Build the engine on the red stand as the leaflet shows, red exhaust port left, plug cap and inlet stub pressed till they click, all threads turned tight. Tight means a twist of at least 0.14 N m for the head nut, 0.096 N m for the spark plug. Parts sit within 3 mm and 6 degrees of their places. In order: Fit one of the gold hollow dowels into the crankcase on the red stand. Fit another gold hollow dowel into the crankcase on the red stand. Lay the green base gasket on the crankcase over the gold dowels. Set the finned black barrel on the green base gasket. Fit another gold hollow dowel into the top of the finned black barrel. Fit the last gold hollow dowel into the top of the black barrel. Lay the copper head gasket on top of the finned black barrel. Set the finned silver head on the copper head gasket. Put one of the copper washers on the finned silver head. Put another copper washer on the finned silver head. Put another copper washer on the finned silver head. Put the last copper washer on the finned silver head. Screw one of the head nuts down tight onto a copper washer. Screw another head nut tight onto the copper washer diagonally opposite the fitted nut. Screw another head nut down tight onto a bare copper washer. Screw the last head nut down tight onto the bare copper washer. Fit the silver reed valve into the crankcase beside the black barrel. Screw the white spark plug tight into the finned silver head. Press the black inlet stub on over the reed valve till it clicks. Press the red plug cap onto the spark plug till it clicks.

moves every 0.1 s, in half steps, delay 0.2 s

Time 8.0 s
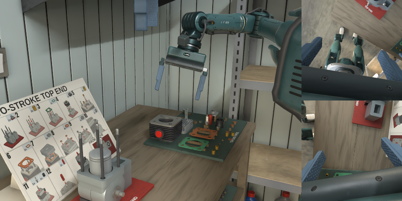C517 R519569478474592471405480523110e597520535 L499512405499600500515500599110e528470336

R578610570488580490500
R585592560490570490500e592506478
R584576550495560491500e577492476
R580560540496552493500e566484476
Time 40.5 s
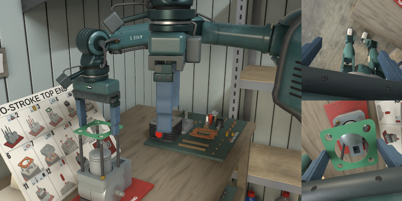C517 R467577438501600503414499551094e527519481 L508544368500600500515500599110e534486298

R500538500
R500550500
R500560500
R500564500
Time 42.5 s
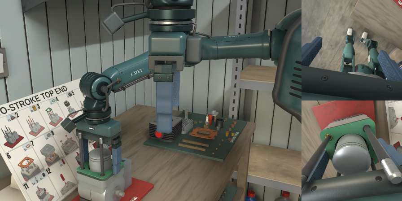C517 R467603438500600503414499551094e526533480 L508544368500600500515500599110e534486298

hold
R500504500
hold
R500502500
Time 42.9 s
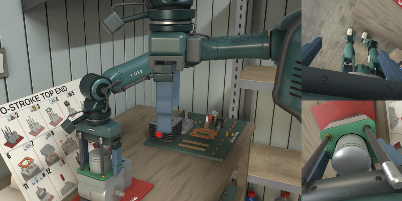C517 R467604438500600503414499551094e526533480 L508544368500600500515500599110e534486298

hold
hold
R500500500500500500509
hold
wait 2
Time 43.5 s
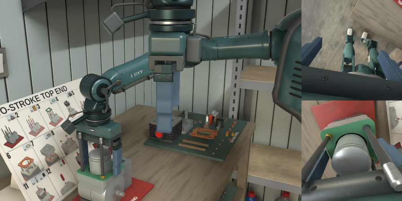C517 R467604438501600503414499551100e526533480 L508544368500600500515500599110e534486298

R500492500
R500476500
R500456500
R500438500
R500424500
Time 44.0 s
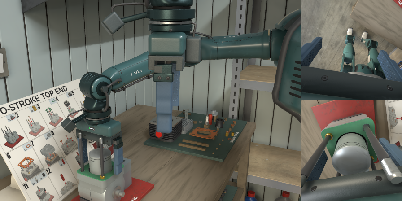C517 R467603438501600503414499551103e526532480 L508544368500600500515500599110e534486298

R500414500
R500412500
R500416500
R499428501
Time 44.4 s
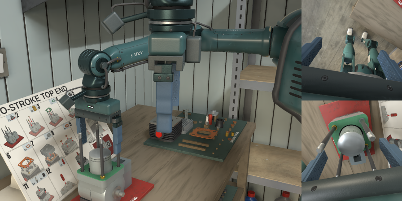C517 R467586438500600502414499551103e527524482 L508544368500600500515500599110e534486298

R499444501
R500464500
hold
hold
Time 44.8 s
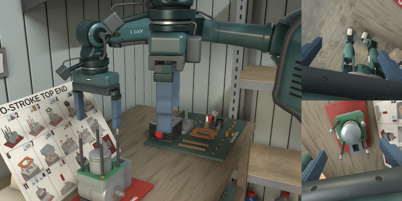C517 R467571438500600502414499551103e527517482 L508544368500600500515500599110e534486298

R500502500
hold
R504502510
R514508526500498500500
R521514549e521496551
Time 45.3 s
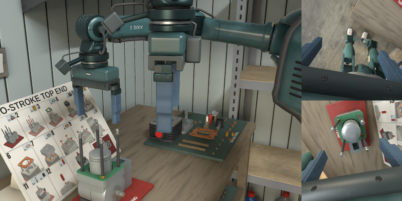C517 R467569438501600502414499551103e527516481 L508544368500600500515500599110e534486298

R530518566e531500567
R539522584500500500503e542506582
R546528600500498500500
R550530610
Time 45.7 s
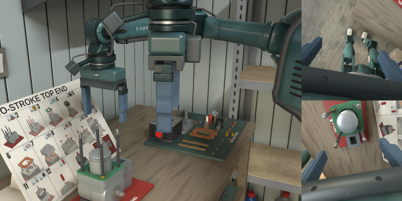C517 R471571445500600502414499551103e531516491 L508544368500600500515500599110e534486298

R552532613500498500500
R552532613
R552532613500498500500
R552532613
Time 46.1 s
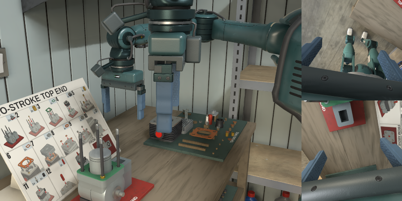C517 R482578470500600502413499550106e544519510 L508544368500600500515500599110e534486298

R552532613499498499500
R551532614e580510546
R551532614501498499500e578508539
R551532614501498499503e574508532
